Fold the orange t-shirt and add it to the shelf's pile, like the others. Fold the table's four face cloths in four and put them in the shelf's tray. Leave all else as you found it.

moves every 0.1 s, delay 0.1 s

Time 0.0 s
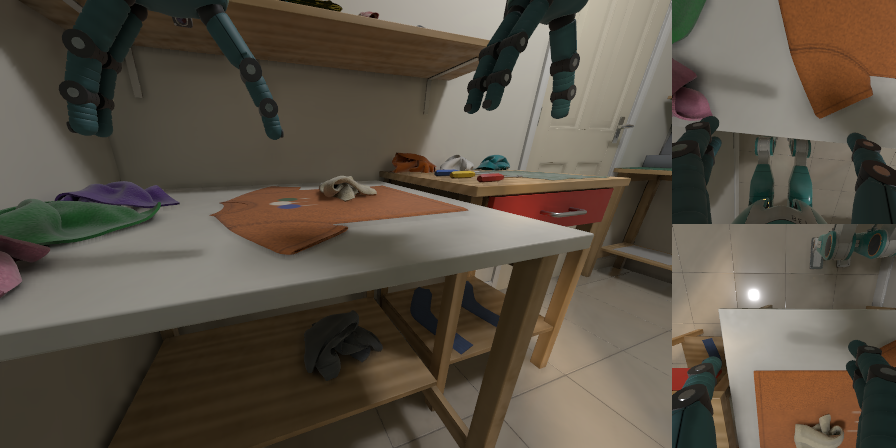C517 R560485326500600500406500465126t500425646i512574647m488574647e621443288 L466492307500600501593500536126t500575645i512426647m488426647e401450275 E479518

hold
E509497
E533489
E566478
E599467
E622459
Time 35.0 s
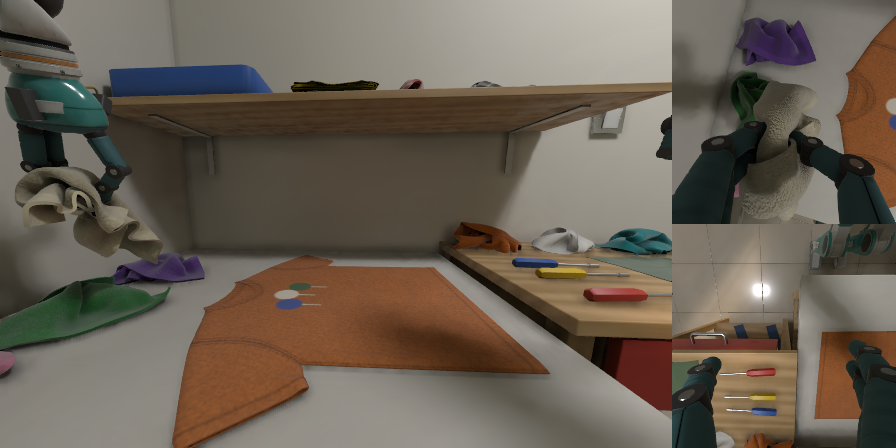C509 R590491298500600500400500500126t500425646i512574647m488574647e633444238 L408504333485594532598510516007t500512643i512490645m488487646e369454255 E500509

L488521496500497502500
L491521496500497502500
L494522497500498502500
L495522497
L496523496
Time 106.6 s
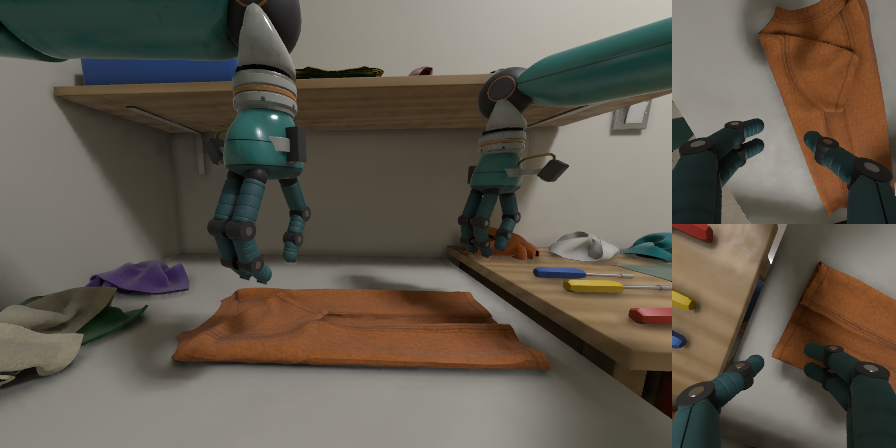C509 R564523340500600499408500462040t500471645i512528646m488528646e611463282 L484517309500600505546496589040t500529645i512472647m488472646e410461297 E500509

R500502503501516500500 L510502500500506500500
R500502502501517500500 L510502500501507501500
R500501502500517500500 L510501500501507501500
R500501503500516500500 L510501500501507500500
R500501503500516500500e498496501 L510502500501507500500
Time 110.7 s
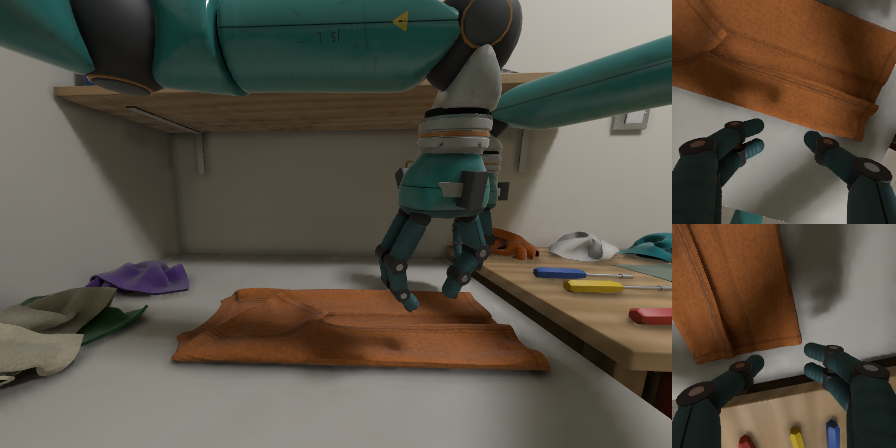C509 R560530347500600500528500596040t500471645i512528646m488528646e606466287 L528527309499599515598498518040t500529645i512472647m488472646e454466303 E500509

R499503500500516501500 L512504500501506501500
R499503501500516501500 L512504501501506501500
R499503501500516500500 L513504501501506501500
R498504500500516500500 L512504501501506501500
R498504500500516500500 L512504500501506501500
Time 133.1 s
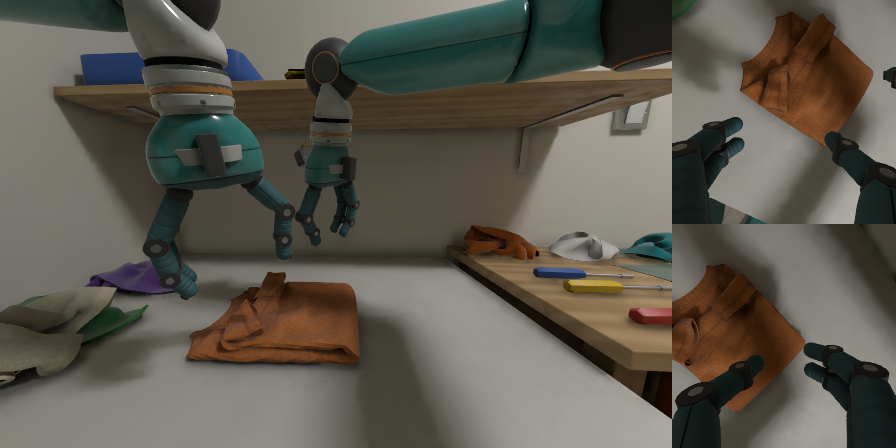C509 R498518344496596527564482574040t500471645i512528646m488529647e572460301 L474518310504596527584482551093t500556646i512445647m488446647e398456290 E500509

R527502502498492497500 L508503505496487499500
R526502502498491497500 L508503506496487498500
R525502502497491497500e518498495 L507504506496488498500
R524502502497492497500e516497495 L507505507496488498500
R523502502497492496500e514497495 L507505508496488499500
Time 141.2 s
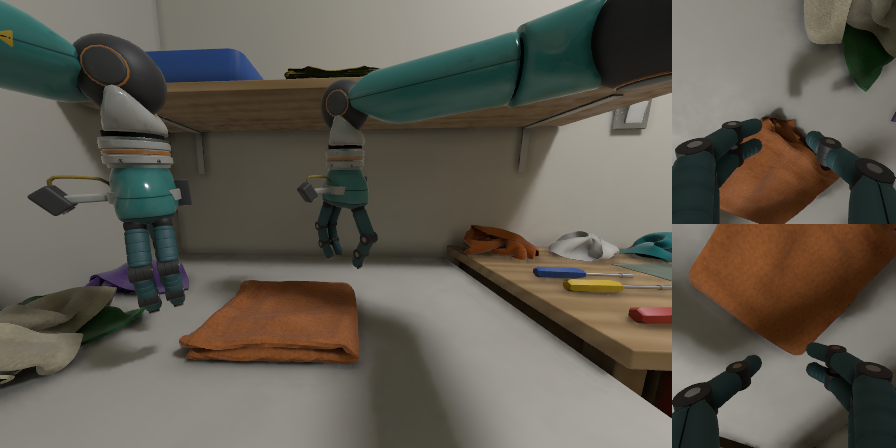C509 R500528344500599514431490572046t500468645i512531646m488531647e567464302 L446529317500599511442491581045t500532645i512470646m488469647e380460276 E500509

R477502497501488498500 L506500490502489498500
R477502497501487498500 L506500490501489498500
R477502497501487498500 L507501490501489498500
R477502497501487498500 L508501490501489499500
R477502497501487498500 L508501491502489499500e503497503
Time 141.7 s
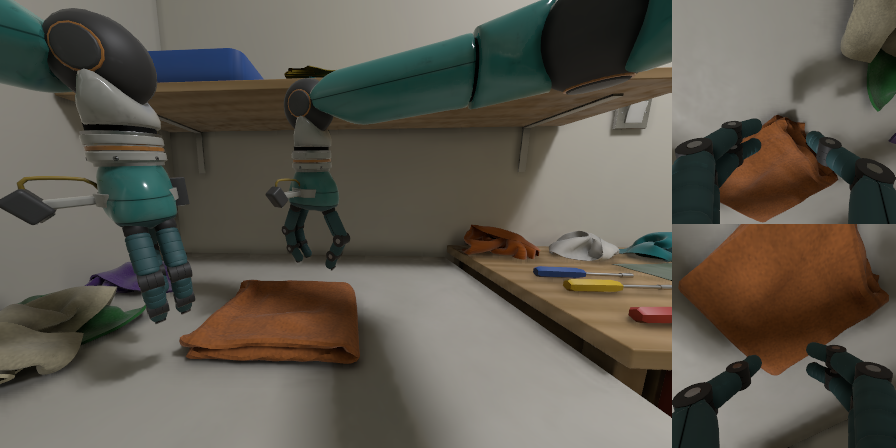C509 R487529342501599516416492553046t500468645i512531646m488531647e556465303 L450529311501599514426491566045t500532645i512469646m488469647e380460276 E500509

R477503497501487498500 L508501491502489498500
R477503497501488498500 L508502491501489498500
R477504496501488497500 L508503491501489498500
R477503497501487497500 L509501491502489498500
R477504497501487498500 L509501492502489499500
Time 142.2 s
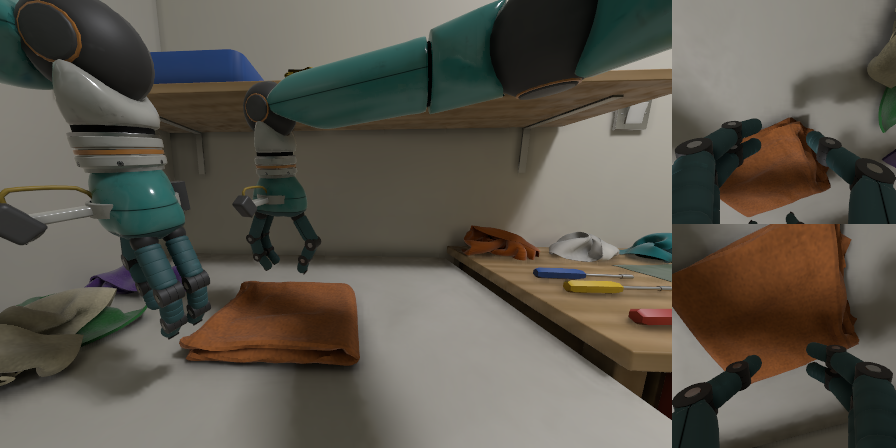C509 R474531340501598517405496531046t500468645i512531646m488531647e543467302 L454530306501598518413492549045t500532645i512469646m488469647e382461278 E500509

R477503497501488498500 L509502492501490499500
R479503497501488498500 L509503493501490498500
R481503497501489498500 L508503493502491498500
R485503497501491499500 L507502494501493499500
R489502498500494499500 L505501495501494499500
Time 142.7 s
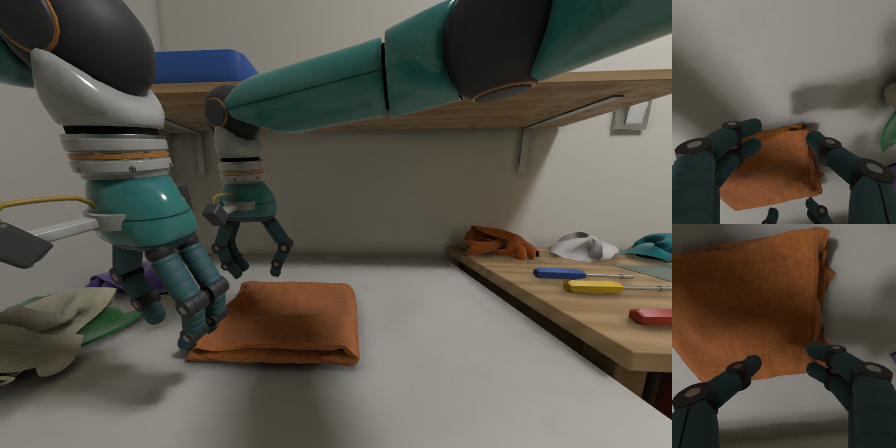C509 R463533338501598519401499510046t500468645i512531646m488531647e533468299 L459532302500598521406493532045t500532645i512469646m488469647e385463282 E500509

R494501499500497500500
hold
hold
hold
B504500500
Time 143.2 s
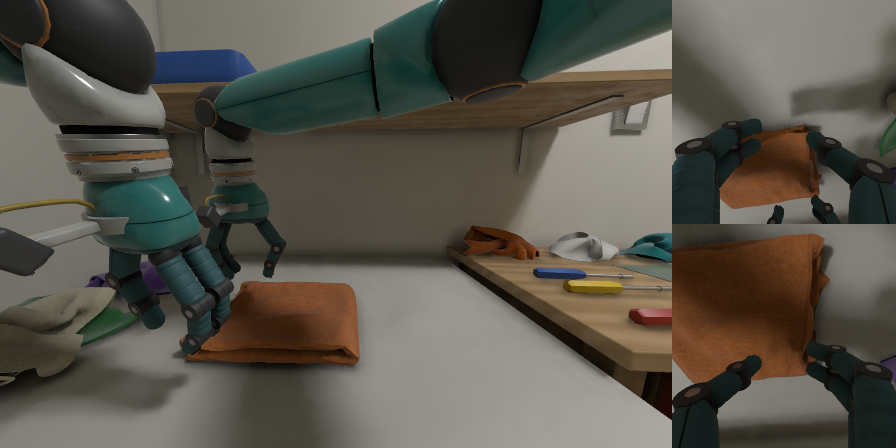C509 R462533338500598519400499507046t500468645i512531646m488531647e531469299 L460532302500598522405494530045t500532645i512469646m488469647e386463282 E500509

B516500500
B530500500
B536500500
B531500500
L500500499 B517500500
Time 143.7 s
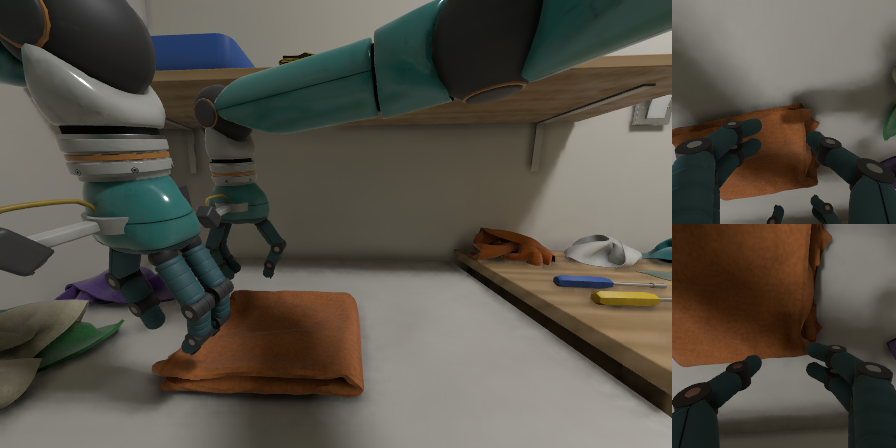C509 R463535343500598519400499507046t500468645i512531646m488531647e532470303 L460534306500598521404494529045t500532645i512469646m488469647e387465285 E500509

hold
hold
hold
hold
hold
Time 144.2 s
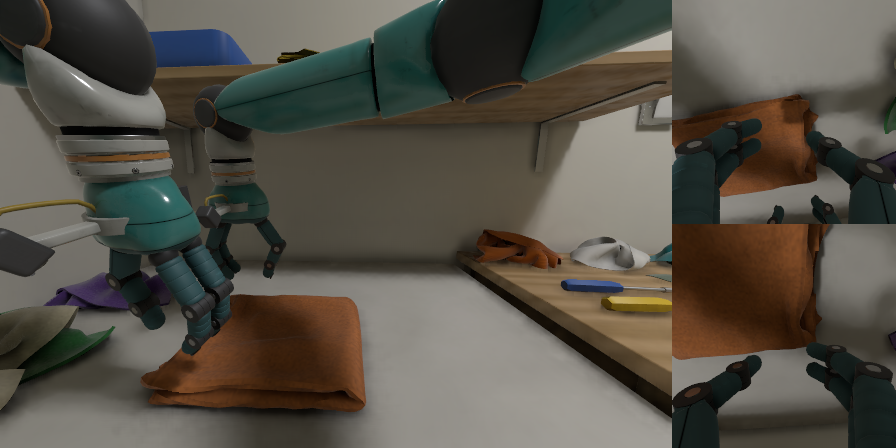C508 R462534340500598519400499507046t500468645i512531646m488531647e532470300 L460533303500598521405494530045t500532645i512469646m488469647e386465284 E500509

R500500500
hold
hold
hold
R500503500 L501503500
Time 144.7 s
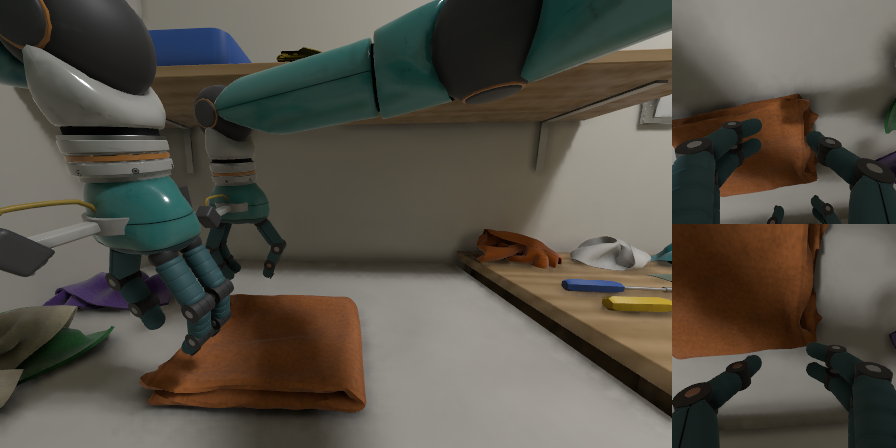C508 R462534339500598519400499507046t500468645i512531646m488531647e532470300 L460533303500598521405494530045t500532645i512469646m488469647e386465283 E500509

R501507500499500500500 L501507501
R501511500 L502511502501499500500
R501514500498499500500 L503514502502498500500
R501516500 L503516502
R502516500498500500500 L502516502502499500500
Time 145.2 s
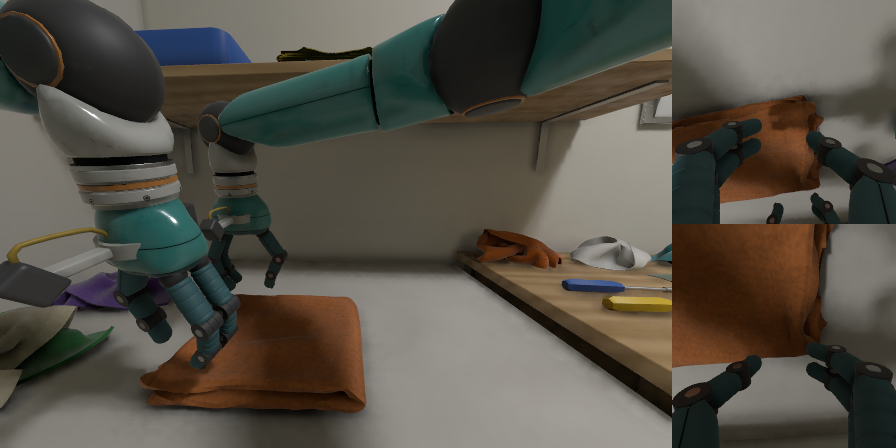C508 R463541339500599517400499507046t500468645i512531646m488531647e531474299 L461539304500597523404493528045t500532645i512469646m488469647e388469285 E500509

R502516500 L502516502502499499500
R501515499499499500500 L503516502501499499500
R501512499499499500500 L503512502501499500500
R501508500499500500500 L502508501501499500500
L501504501
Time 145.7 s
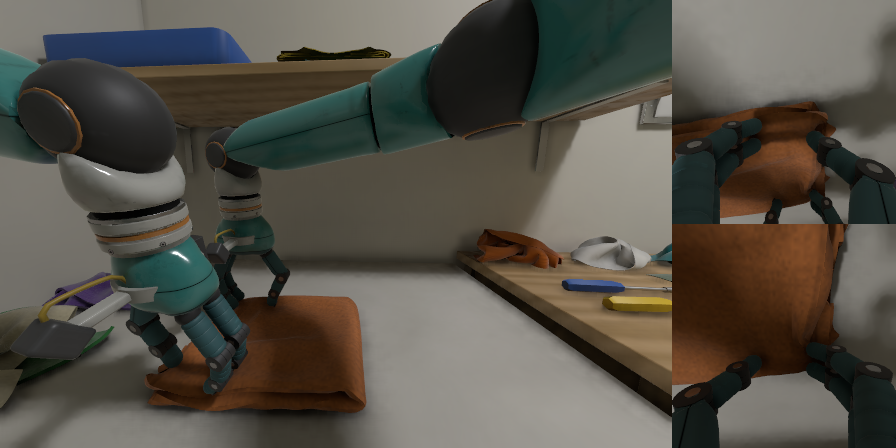C508 R464548339500599514400499506046t500468645i512531646m488531647e531478299 L463546305500597526404493526045t500532645i512469646m488469647e389475286 E500509

R500502500 L500502500
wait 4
Li500499501
hold
R500501500 L500501501
R500502500 L500502501
R500503500 L500503501
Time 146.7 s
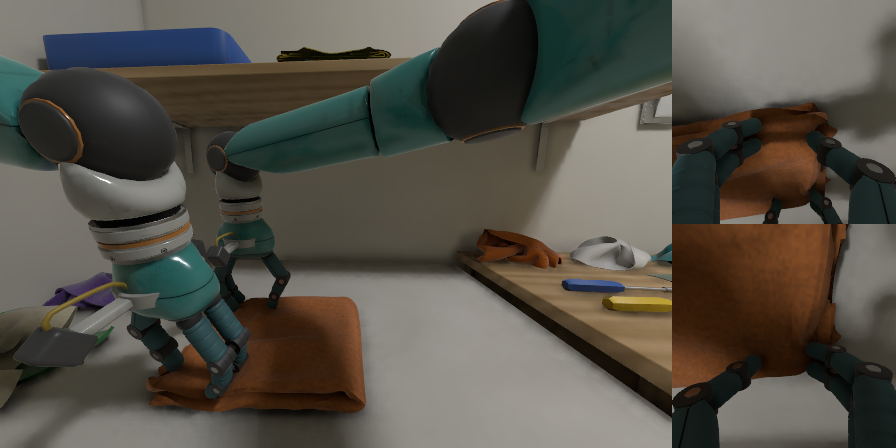C508 R464548339500599514400499506046t500468645i512531646m488531647e531479299 L463547305500597526404493526046t500532645i512469647m488469647e389475286 E500509

L500503501
R500502500 L500503500
R500503501i500501501
L500502501
L500503501
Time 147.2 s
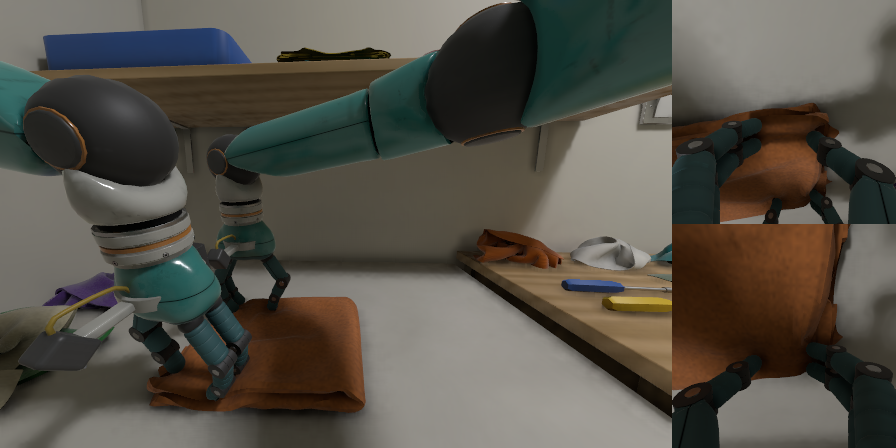C508 R464549339500599514400499506045t500468645i512531646m488531647e531479299 L463548305501597526404494526045t500532645i512469647m488469647e389476286 E500509

R500502500t500499501 Li500499500
hold
Lm500500499
hold
Li500498501
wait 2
Lm500500501
Rt500506500i500495500m500495500 Lt500495500i500504501m500504501
hold
R501503501t500506500i500495500 L499503501i500504500m500505500
